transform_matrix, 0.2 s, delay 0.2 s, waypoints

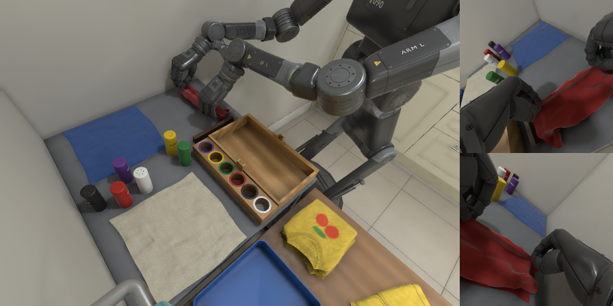R 576 -259 51, 24 10 -97, 89 38 26, 0, tips 13 46 122, 18 56 125, 4 52 124, -12 49 122, -28 51 109. L 508 -111 53, -6 -15 -99, -94 -32 10, 0, tips 15 -47 121, 19 -58 125, 3 -53 123, -13 -51 122, -27 -53 109. Base. Camera 675 500 608, -25 -57 -78, -95 30 8
right matrix: -0.389 0.890 0.238 0.576 0.921 0.375 0.101 -0.259 0.001 0.258 -0.966 0.051; gripper: 0.000; thumb: 0.013 0.046 0.122; index: 0.018 0.056 0.125; middle: 0.004 0.052 0.124; ring: -0.012 0.049 0.122; little: -0.028 0.051 0.109
left matrix: 0.334 -0.941 -0.058 0.508 -0.935 -0.322 -0.150 -0.111 0.122 0.104 -0.987 0.053; gripper: 0.000; thumb: 0.015 -0.047 0.121; index: 0.019 -0.058 0.125; middle: 0.003 -0.053 0.123; ring: -0.013 -0.051 0.122; little: -0.027 -0.053 0.109
base: 0.000 0.000 0.000

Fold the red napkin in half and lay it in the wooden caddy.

right matrix: -0.389 0.890 0.240 0.579 0.921 0.376 0.100 -0.257 -0.001 0.259 -0.966 0.053; thumb: 0.019 0.071 0.109; index: 0.020 0.037 0.117; middle: 0.005 0.045 0.121; little: -0.028 0.052 0.109
left matrix: 0.334 -0.941 -0.058 0.513 -0.935 -0.323 -0.149 -0.109 0.122 0.104 -0.987 0.054; thumb: 0.019 -0.067 0.109; index: 0.020 -0.038 0.117; middle: 0.004 -0.049 0.121; ring: -0.013 -0.052 0.122; little: -0.028 -0.054 0.109
